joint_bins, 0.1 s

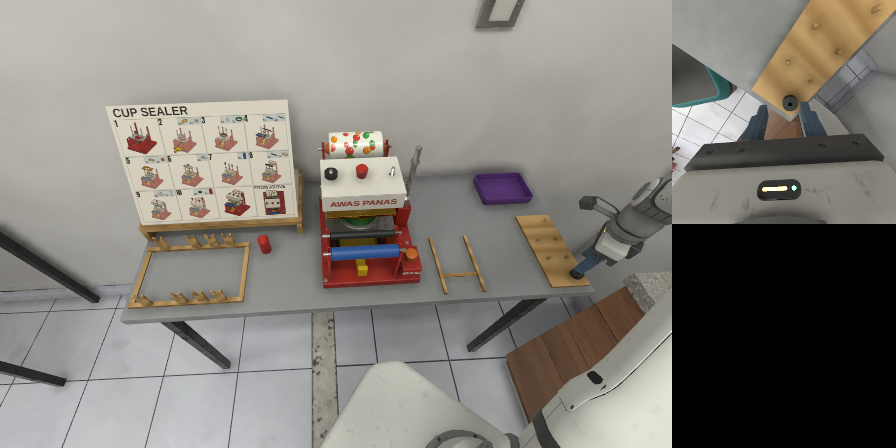R joints 7 44 93 0 43 -91, 643 -73 81, 1 0 -100, 99 -12 1, 46. Torso joints 463. Base. Head 36 53. Camera -17 193 736, 48 35 -80, 59 -81 0

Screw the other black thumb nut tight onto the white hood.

129 130 125 129 129 125 106 128 128 128 128 128 128
